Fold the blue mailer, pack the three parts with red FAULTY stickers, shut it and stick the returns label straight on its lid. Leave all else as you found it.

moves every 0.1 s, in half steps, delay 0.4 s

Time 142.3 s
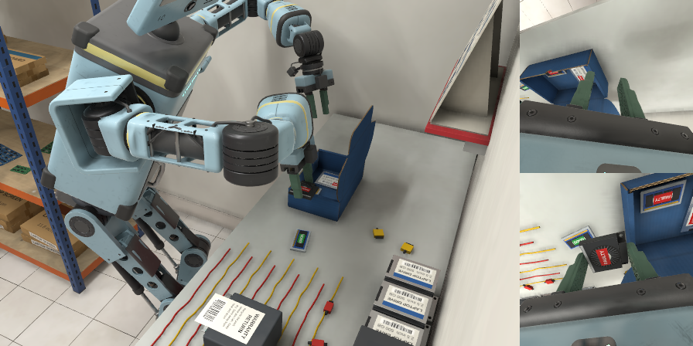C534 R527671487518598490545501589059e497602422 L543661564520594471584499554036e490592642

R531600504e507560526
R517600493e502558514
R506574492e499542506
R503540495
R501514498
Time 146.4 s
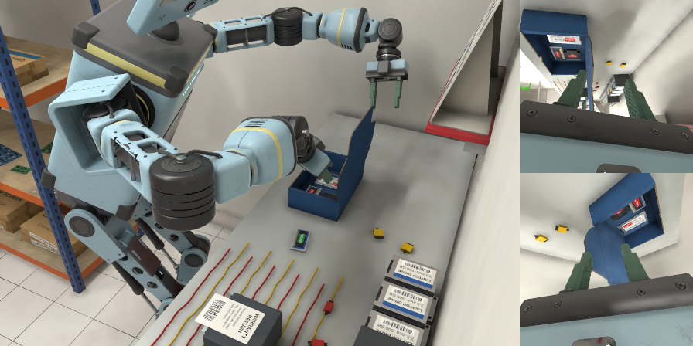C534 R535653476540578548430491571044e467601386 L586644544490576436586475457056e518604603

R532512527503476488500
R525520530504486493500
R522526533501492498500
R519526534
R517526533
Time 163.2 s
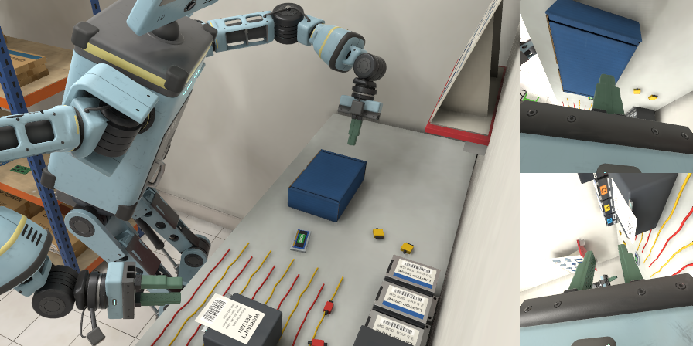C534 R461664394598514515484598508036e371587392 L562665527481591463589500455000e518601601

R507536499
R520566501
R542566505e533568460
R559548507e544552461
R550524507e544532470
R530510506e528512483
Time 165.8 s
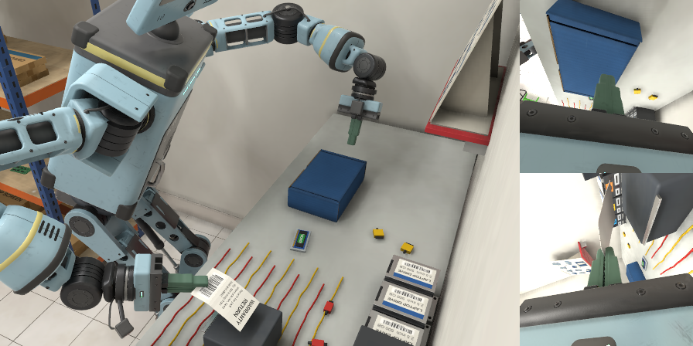C534 R473660396598515515484598508000e373589390 L562665527481591463589500455000e518601601

R567500549
R586500556500502500500
R592502554
R592500549500500500500
R593500548
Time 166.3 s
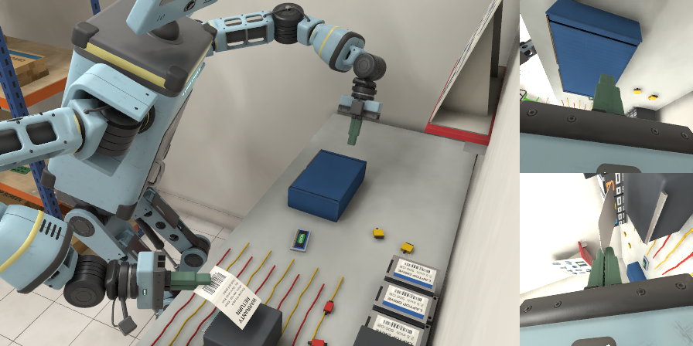C534 R478660400598514515484598508000e375594387 L561665527481591463589500455000e518601601

R591500551
R586500556500502500500
R581502562
R575502570
R566500579
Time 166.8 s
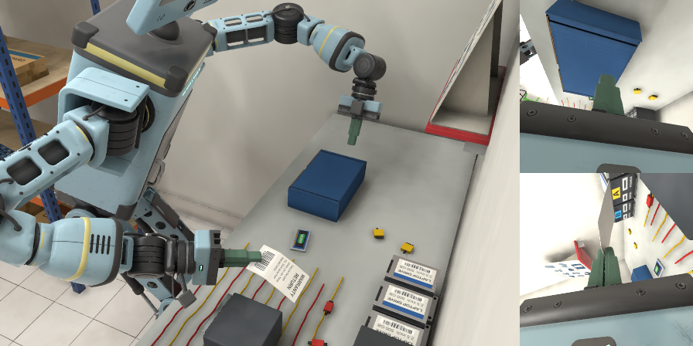C534 R503660414598514515485599508000e395609376 L561665527481591463589500455000e518601601

R556500585
R550500589e632528518
R544500593e632524527
R532498598501502498500e626530537
R520500601e618534549
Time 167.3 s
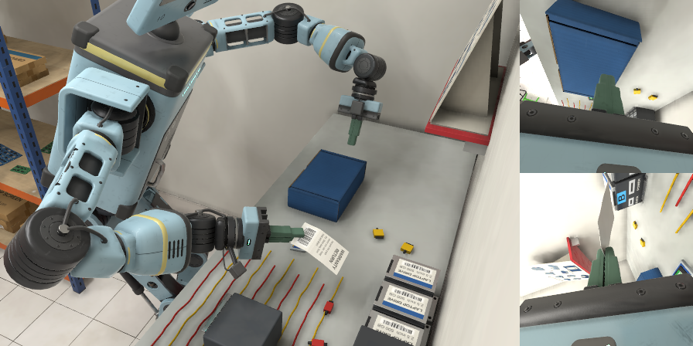C534 R523660434598514514484598508000e428619372 L562665527481591463589500455000e518601601

R509500605e610536556
R503500604e603540568
R496500603e594542577
R492500603e586544584
R495502605e579544594
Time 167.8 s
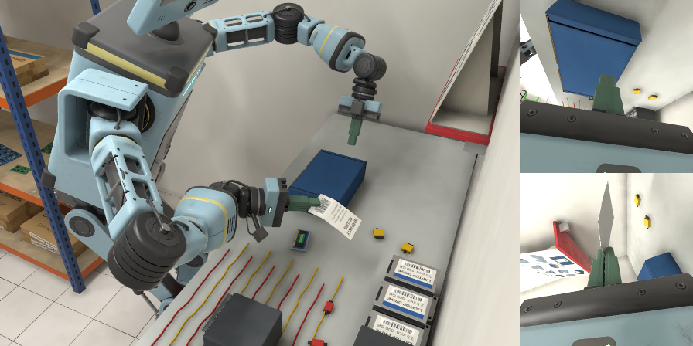C534 R531660460598514513485599508000e461627384 L562664527481591463589500455000e518601601

R503506604500502500500e571542601
R511508601e559536602
R518516600e548534602
R523526598e537534598
R523530589e526530588
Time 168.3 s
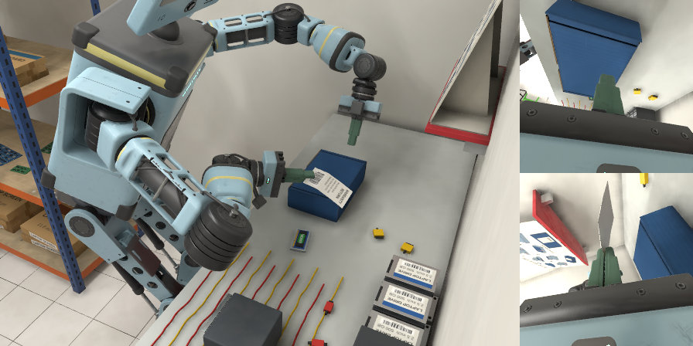C534 R530660488598514512485599508000e484639409 L562665527481591463589500455000e518601601

R514520554
R505508518
hold
hold
hold
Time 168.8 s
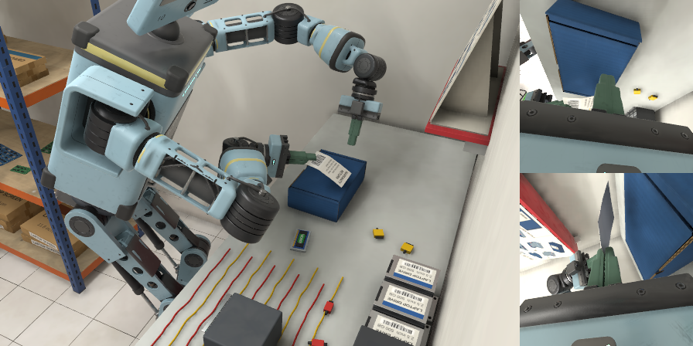C534 R535666514598514512485599508000e493647432 L562665527481591463589500455000e518601601

hold
R496518503 L490506475
R492538503 L479512447
R489546504 L475514437
R491544505 L474514438e508502461
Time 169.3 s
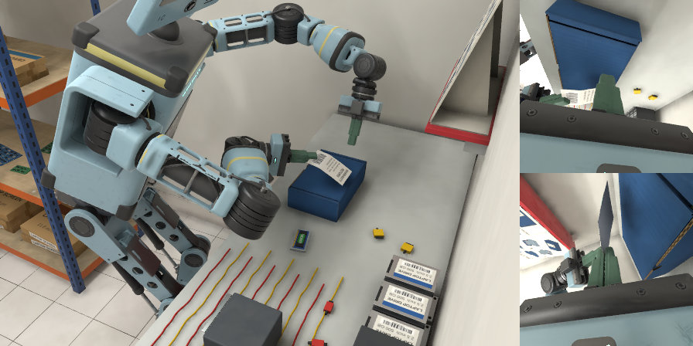C534 R535666515598514512485599508000e492647432 L562665527481591463589500455000e518601601

R491532505 L474522443e505500462
R495518502 L477528447
L480540455
R500504500 L484550465
L491546482
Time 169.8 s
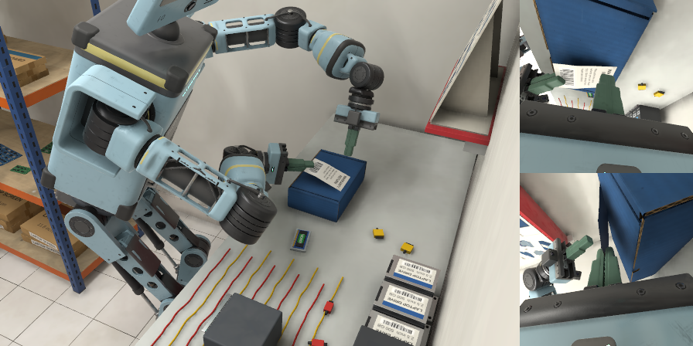C534 R533676516598514512485599508000e490652434 L556668513481591463589500455000e520602592

R502500501500500500515 L497536496
R500494500 L500520500
R496490500
R476492499e504498500 L500510500
R452486494499500502535 Le501498498
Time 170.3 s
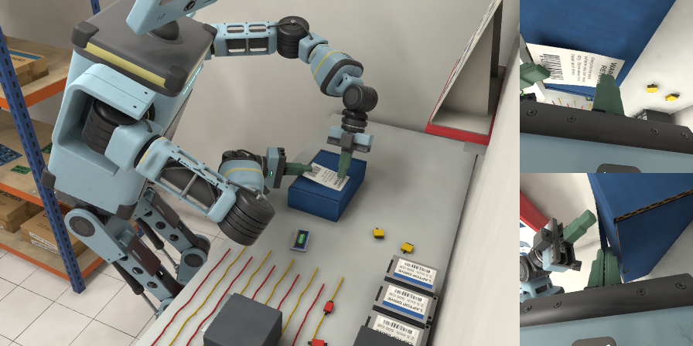C534 R532677516598514512485599508000e489653434 L552679504481591463589501455000e521609586

R441466480 L499510502500500500500
R444446464e485502466
R470436443e478494440
R498438432e481474426 L500508500
R508462453501500498500e492474449 L500494500
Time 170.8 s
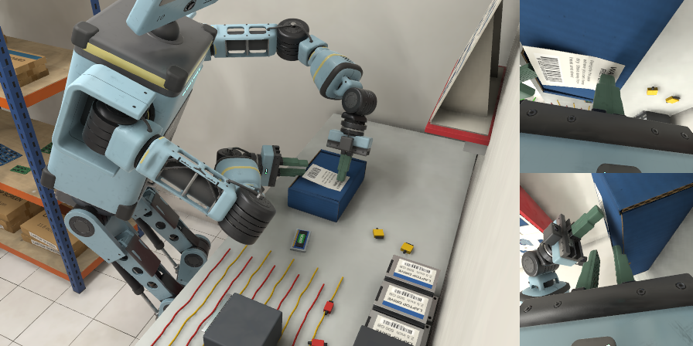C534 R525674515598515512484598508036e490652433 L552680504481591462589500455000e521608586

R506486483 L496480505
L468480520
L444494533
L456516525e495494538
L485528508e498506508
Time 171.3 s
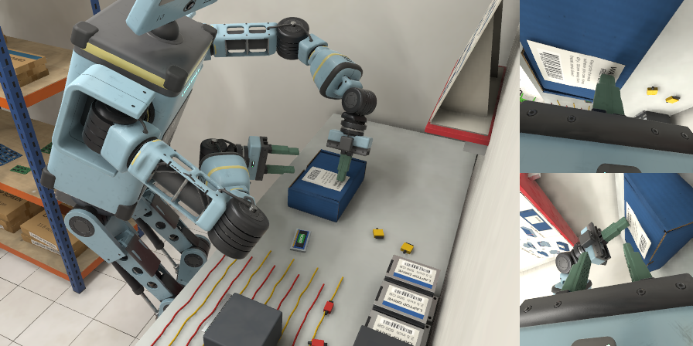C534 R520661502598515512484598508050e486649420 L552679504481591463589500455000e521607587

L498524499
L501508498
L500492500
R500500500 L495478502
L470478516
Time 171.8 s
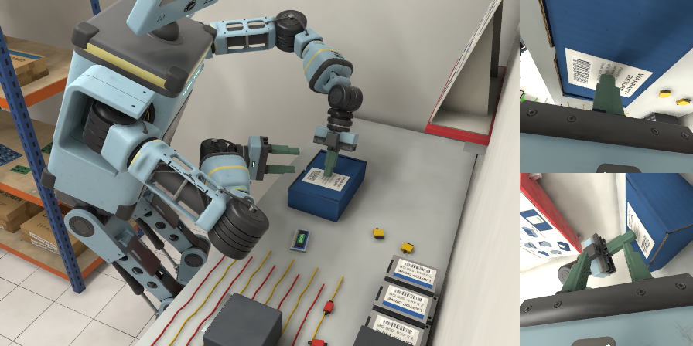C534 R521661502598514512485599508050e486648420 L544680509481591462589500455000e520605594

L445496531e490478544
L456518525e493490528
L482532509
L500526500
hold
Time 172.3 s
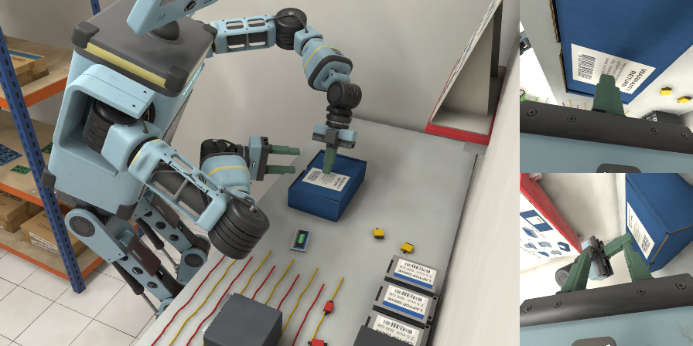C534 R521661502598514512485598508050e486649420 L539677511481591463589500455000e518602600

hold
hold
hold
hold
R503500499
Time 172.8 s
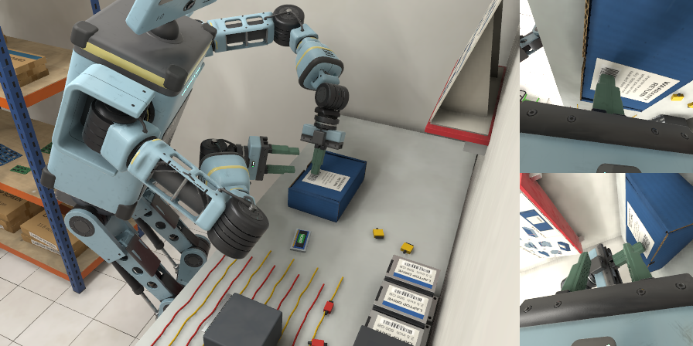C534 R520661502598514512485599508050e486648420 L535680514481591462589500455000e518603601

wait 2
R503502499
hold
R503500499
L505488504500500500540
L512446512500500500540
L526412524500500500540e488456525
L541410540500500500531
L556424550
L566436557
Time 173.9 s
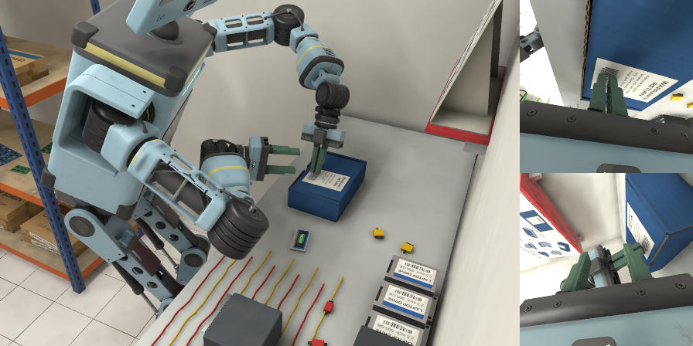C534 R521661502598514512485598508050e486648420 L536676515481591462589500455019e517601603

L555456547
L527480522
hold
hold
hold
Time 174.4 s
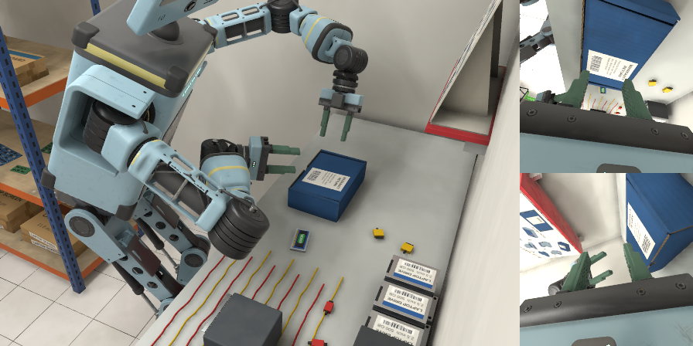C534 R521661502598514512485599508050e486648420 L550656528481590462589500455050e514595609

hold
hold
hold
hold
hold
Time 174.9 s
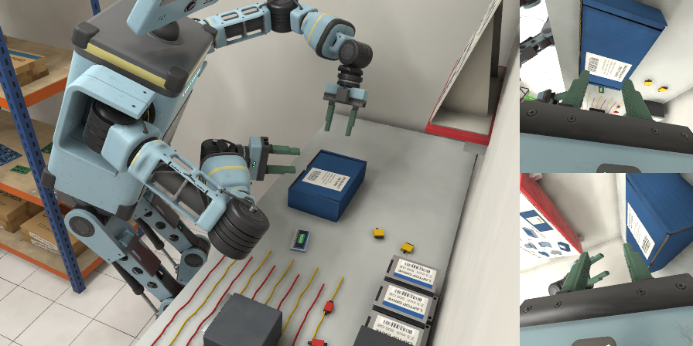C534 R521661502598514512485598508050e486649420 L551656528481591462589500455050e514595609

hold
hold
hold
hold
hold
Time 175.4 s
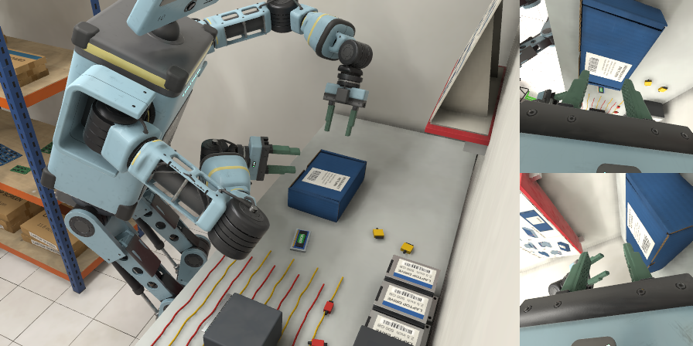C534 R521661502598514512485598508050e486649420 L551656528481591462589500455050e514595609

done
